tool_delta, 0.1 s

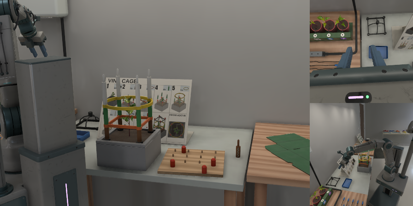R -547 204 1835, 13 82 56, 97 0 -23, 42. Base. Camera 1367, -1 24 97, 100 3 0

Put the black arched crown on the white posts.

R501502508 B500500500
